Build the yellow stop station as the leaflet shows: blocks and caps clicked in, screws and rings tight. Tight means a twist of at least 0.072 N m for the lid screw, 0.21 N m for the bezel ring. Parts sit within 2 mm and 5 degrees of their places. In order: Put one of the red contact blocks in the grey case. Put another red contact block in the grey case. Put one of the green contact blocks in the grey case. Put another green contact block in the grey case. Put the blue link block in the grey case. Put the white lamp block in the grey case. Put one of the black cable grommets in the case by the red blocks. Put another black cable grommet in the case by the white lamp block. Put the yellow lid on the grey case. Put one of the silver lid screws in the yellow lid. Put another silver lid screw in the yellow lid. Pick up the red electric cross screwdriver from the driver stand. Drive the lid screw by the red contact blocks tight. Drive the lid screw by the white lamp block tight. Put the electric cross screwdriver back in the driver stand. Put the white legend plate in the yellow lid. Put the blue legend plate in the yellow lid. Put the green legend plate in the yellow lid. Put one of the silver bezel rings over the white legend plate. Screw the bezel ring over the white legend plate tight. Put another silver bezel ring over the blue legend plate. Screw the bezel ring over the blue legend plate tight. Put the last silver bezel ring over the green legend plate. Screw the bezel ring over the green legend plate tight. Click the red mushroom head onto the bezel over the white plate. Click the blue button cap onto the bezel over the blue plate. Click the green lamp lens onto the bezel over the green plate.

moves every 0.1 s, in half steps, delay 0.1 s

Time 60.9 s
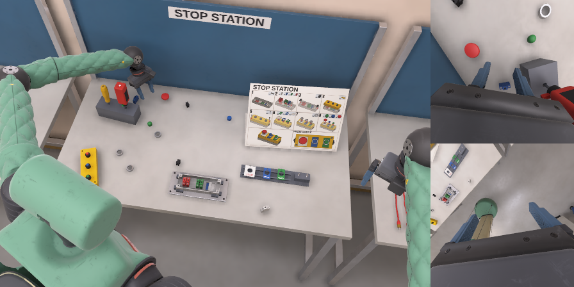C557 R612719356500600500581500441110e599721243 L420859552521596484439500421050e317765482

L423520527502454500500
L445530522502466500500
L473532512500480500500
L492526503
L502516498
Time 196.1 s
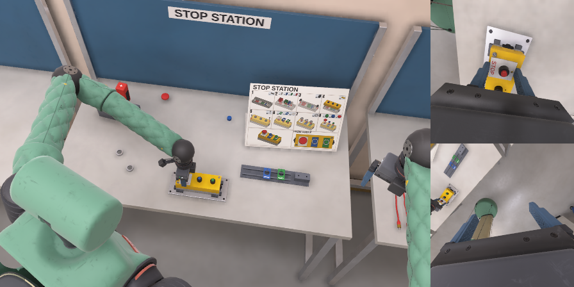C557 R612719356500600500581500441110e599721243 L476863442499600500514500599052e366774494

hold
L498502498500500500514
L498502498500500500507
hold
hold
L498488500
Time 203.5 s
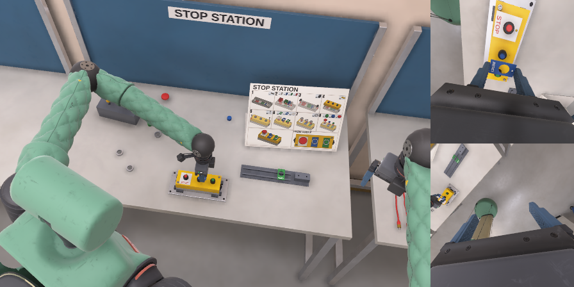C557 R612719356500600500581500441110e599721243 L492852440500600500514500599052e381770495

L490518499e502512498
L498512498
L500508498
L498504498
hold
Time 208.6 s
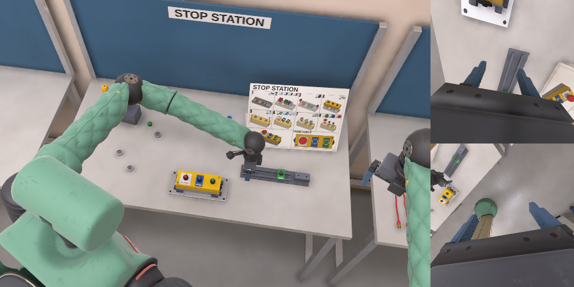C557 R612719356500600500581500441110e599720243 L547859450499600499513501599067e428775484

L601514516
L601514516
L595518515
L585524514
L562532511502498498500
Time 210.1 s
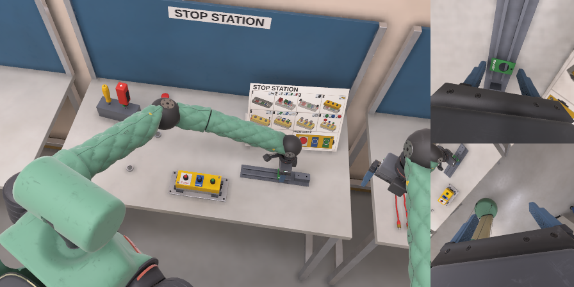C557 R612720356500600500581500441110e599720243 L579872456499600500512501599067e456783465

L500508500500504500500
L500510500
L498508498
L498504498
L498502498
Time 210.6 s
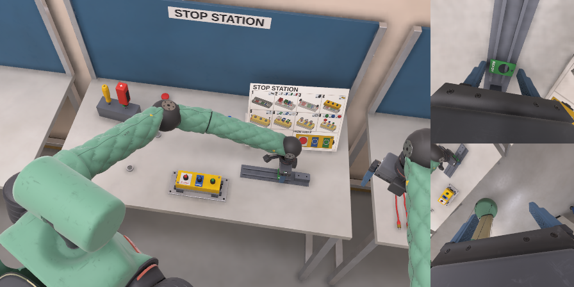C557 R612720356500600500581500441110e599720243 L580875456499600500514501599067e457785464

hold
L496498499500500498475
hold
L496496501500500500500
hold
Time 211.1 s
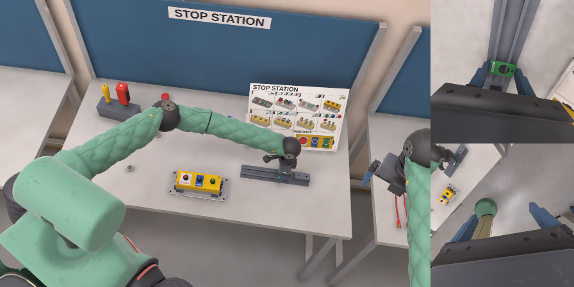C557 R612719356500600500581500441110e599720243 L580876456500600499514501599053e457785464

L498494498
L498482498
L494466499
L473454496
L450450491
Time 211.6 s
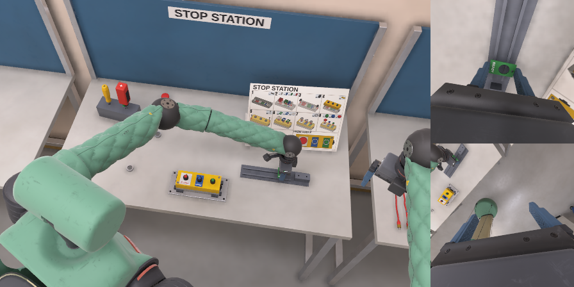C557 R613720356500600500581500441110e599720243 L578870455500600500514500599052e454782467

L425456487
L410464481
L402470480
L400472478
L398472478
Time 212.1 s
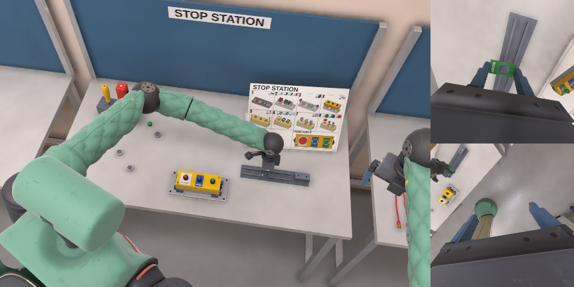C557 R612719356500600500581500441110e599720243 L555861450500600500514500599052e434776481

L398474478
L398476478
L396476479
L396474479
L394474479
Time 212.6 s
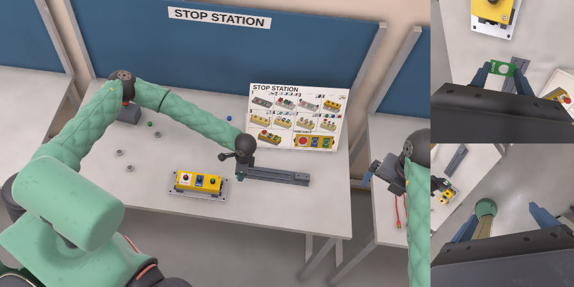C557 R612719356500600500581500441110e599720243 L528854444500600500514500599052e412772490

L392480477
L396490477e434494516
L419506481e451502509
L441516486e472510502
L471522492
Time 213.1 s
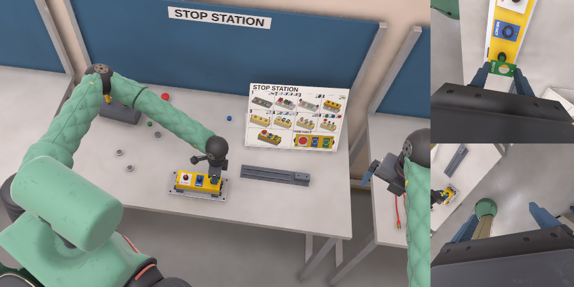C557 R612719356500600500581500441110e599720243 L505853438500600500514500599052e395771494

L490518497
L498512500
L498506500
L496502501
L496500501
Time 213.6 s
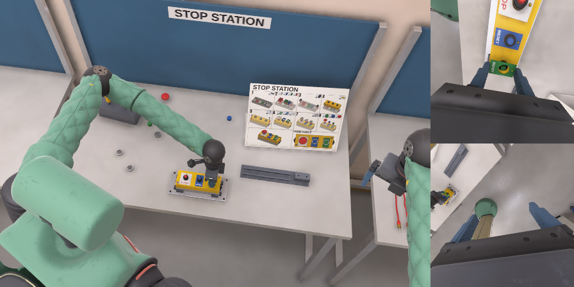C557 R612720356500600500581500441110e599720243 L504857438500600499514501599052e394773494

hold
hold
hold
L499508496500498500500
L501516496
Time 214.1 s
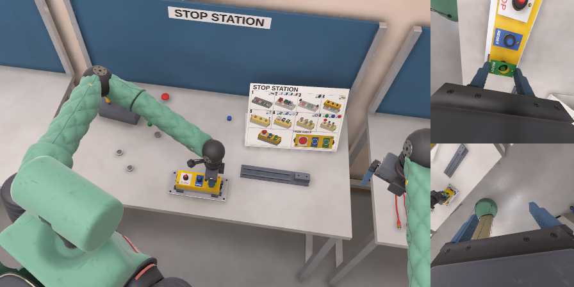C557 R612719356500600500581500441110e599720243 L505858438500600499513501599052e394774493

L502512498
L500502500
L496500499
hold
L495500497
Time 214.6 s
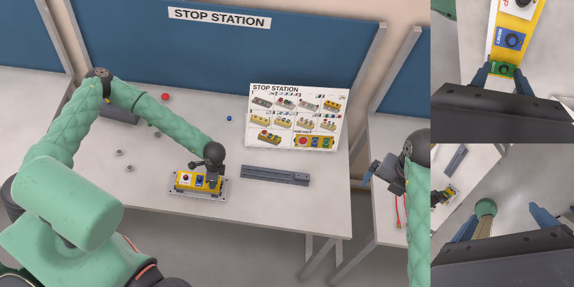C557 R612719356500600500581500441110e599720243 L505860438500600499513501599052e395775493

L499500496
L500504498
L500508498
L500510498
L500510498
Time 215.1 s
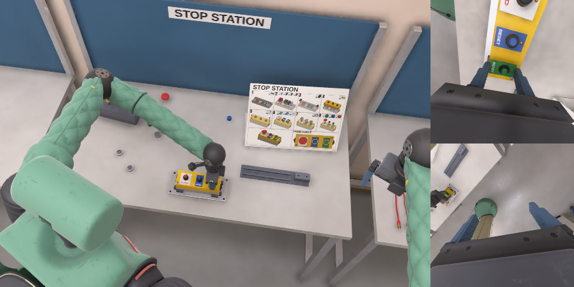C557 R612719356500600500581500441110e599720243 L505862438499600500513501599052e396776493

hold
hold
L500500498500500498514
L500500498500500498507
hold
hold
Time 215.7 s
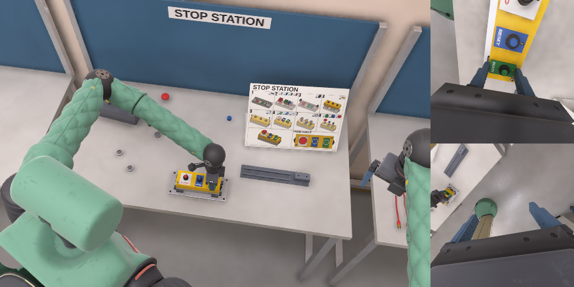C557 R612719356500600500581500441110e599720243 L505863438500600499513501599059e396777493

L498496498
L498478498
L494456501
L473452506
L447462512500498500500
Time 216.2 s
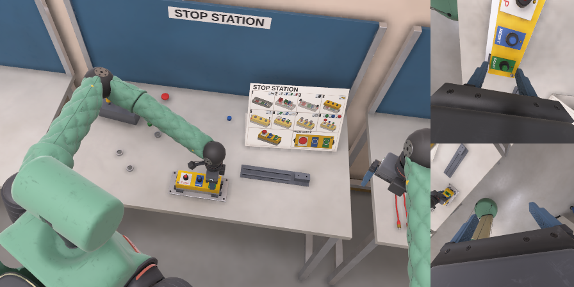C557 R613720356500600500581500441110e599720243 L503856438500600500513500599059e393773494

L418482522e431482510
L399496531500498500487e408482509
L391504532500498500500
L393508528500498500500
L393512526500498502500
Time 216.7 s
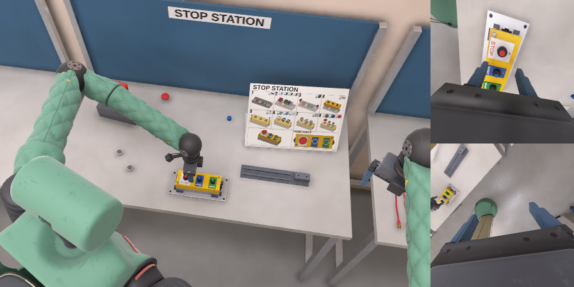C557 R612719356500600500581500441110e599720243 L478855445500600500511500599059e366769495

L393512526500496502500
L395512527e397488485
L397512527e398486480
L397514529500498500500e397488474
L393514530e392488467
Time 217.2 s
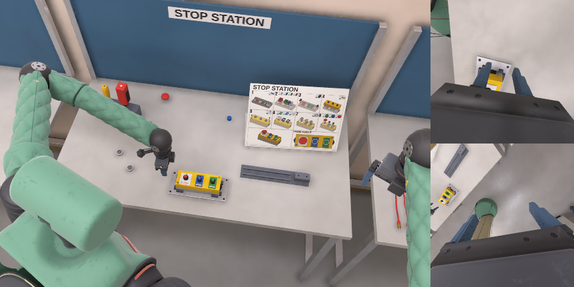C557 R612719356500600500581500441110e599721243 L450859452500600500509500600046e335766489

L391514528500498500500e393488461
L391516530500498500500e397486456
L395522527500498500500e402488453
L398526525500498500500e413484454
L418534520e440492464
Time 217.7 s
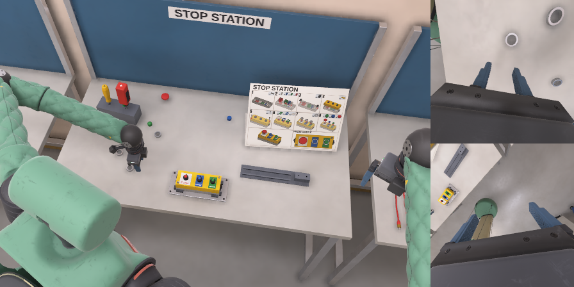C557 R612719356500600500581500441110e599721243 L421865459500600500507500600046e305762476

L441538514500498502500
L469534509
L490528503
L500518500
L500508498
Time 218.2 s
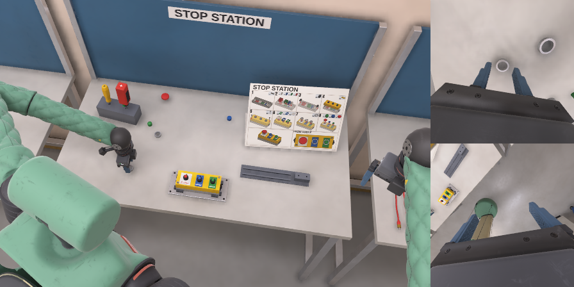C557 R612719356500600500581500441110e599721244 L413874462499600500506501600046e300763472

hold
hold
hold
hold
L498508500
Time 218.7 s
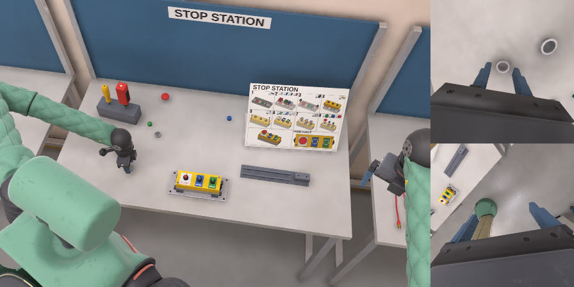C557 R612719356500600500581500441110e599721243 L413874461499600500506500600046e301763473

L498514500
L498516498
L498514498
L498508498
L498502500500500498473
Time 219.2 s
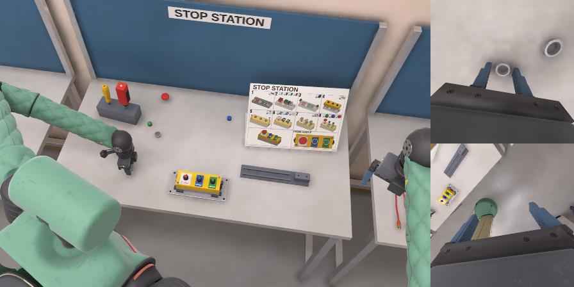C557 R612719356500600500581500441110e599721243 L413878461499600500506500600046e302765473

L498500500
L498500500500500500500
hold
hold
hold
L498496498
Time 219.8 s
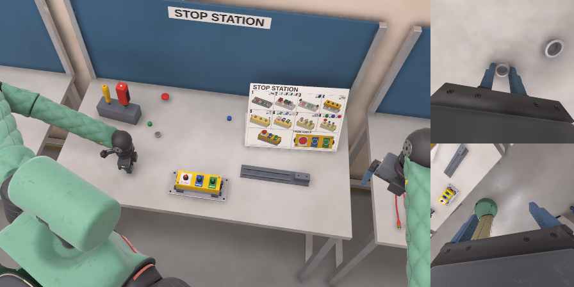C557 R612719356500600500581500441110e599721243 L413878462500600499506501600030e302765473

L498486498
L499472496500496500500
L515458492500476500500
L536448487500452500500
L560450481500432500500e555506532
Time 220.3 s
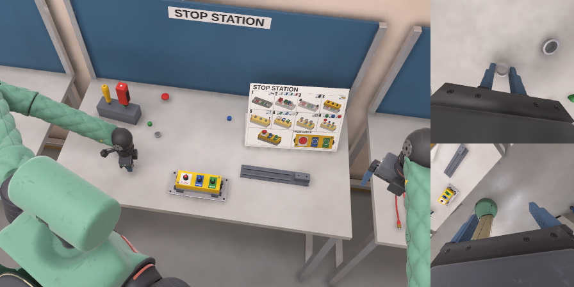C557 R612719356500600500581500441110e599721243 L417870460500600499487501599030e303764474

L577456477500418500500e575514542
L587460471500412500500e585520544
L590464469500408500500e591530541
L590466469500408500500e596530539
L594464468500404500500e604530538
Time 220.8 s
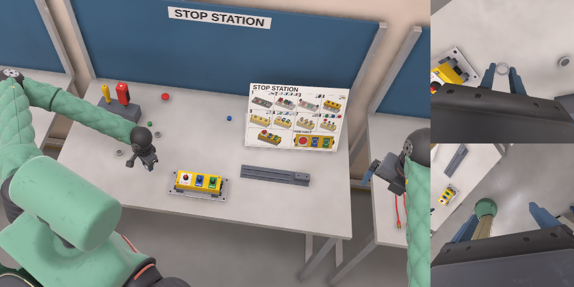C557 R612720356500600500581500441110e599721243 L441860453500600499418500558030e324770484

L594464468500404498500e606530531
L594466468500404498500e607534525
L596470468500404500500e612534522
L594474468500406500500e613536516
L579488474500420498500e592536507
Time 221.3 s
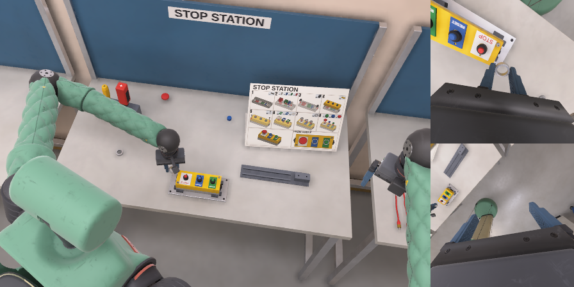C557 R612720356500600500581500441110e599721243 L468851445500600500404500472030e352778491

L556508482500436498500
L529518490500460500500
L507518495500484500500
L498514498
L496508501
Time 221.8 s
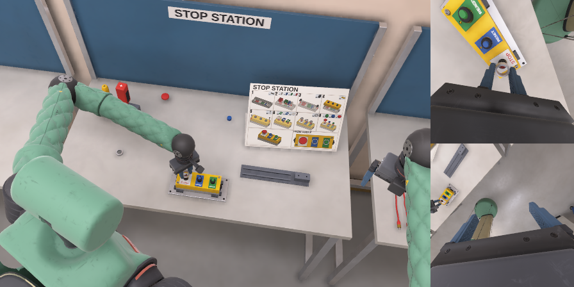C557 R612719356500600500581500441110e599720243 L476855443501600500418500443030e361785491

L498504500
hold
hold
hold
hold
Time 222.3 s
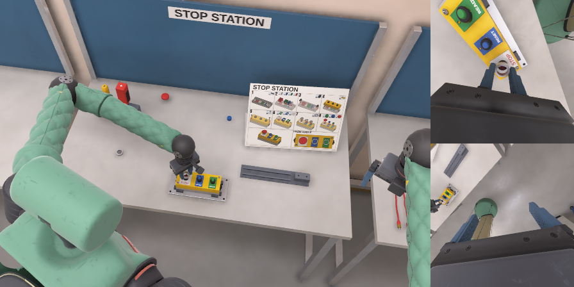C557 R612720356500600500581500441110e599721243 L477856443501600500418500443030e361785491

hold
hold
L496510501
L494520503
L496516503
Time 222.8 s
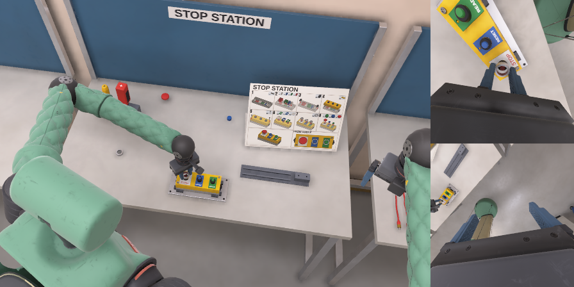C557 R612719356500600500581500441110e599721243 L476859443500600500418500443030e361786490

L498504502
L496500499
L494500499
L495502497
L497502496
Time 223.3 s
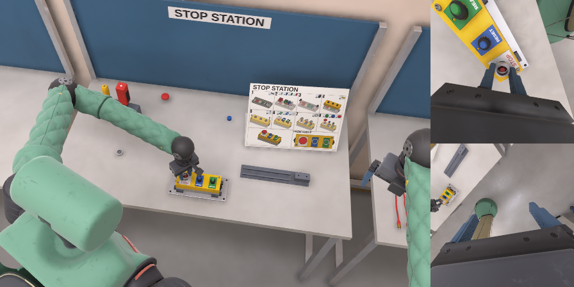C557 R612719356500600500581500441110e599721243 L476860443501600500418501443030e360787490

L498504498
L498504500
L498502500
L498500500
hold
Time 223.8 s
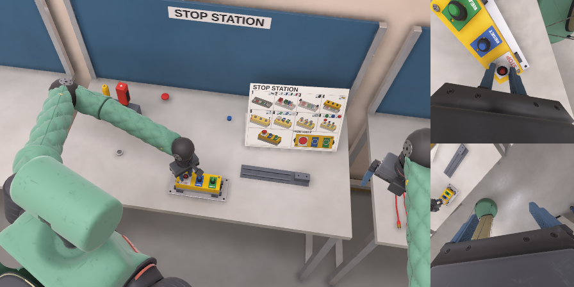C557 R612719356500600500581500441110e599721243 L476861443501600500418501443030e360787490

hold
hold
L496500501500546500500e513484506
L496500501500592500500
L496500501500610500500e518466512
L498500500500610500500
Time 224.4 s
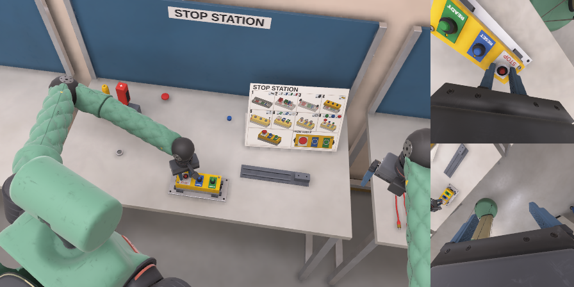C557 R612719356500600500581500441110e599720243 L476861443501600500401501484030e362782492

L498500500500610500500e522470509
L498500500500610500500
L498500498500612500500e523470509
L498500498500610500500
L498500498500612500500e523466509
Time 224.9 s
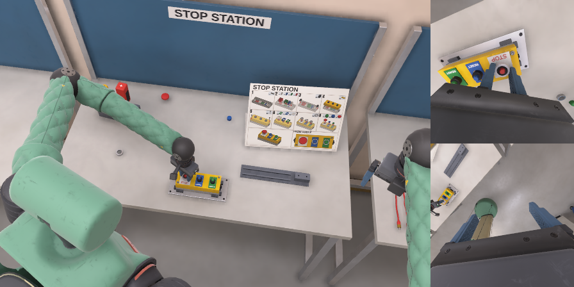C557 R612720356500600500581500441110e599721243 L476861443500600499437501578030e366773494

L498500498500610500500
L498498498500610500500
L498498498500608498500e523470505
L498498498500612498500
L498498498500610500500e527470504
